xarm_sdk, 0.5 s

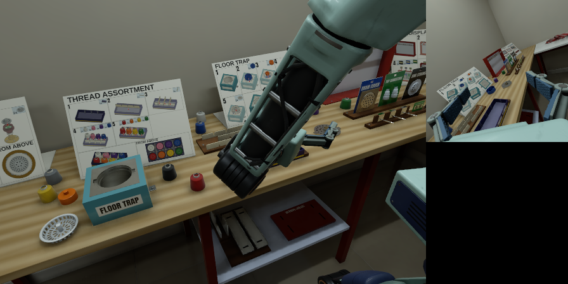R 288 271 1074, 76 -64 -7, -64 -74 -20, 138. Base. Camera -233 496 1339, 85 -1 -52, -6 -99 -8
arm.set_servo_cartesian([288.2, 271.3, 1073.5, -108.4, -77.6, -112.2])
arm.set_gripper_position(850)
base.move(0.0, 0.0, 0.0)

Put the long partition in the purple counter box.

arm.set_servo_cartesian([290.0, 270.4, 1073.3, -109.0, -77.6, -111.6])
base.move(105.7, -33.6, 11.5)
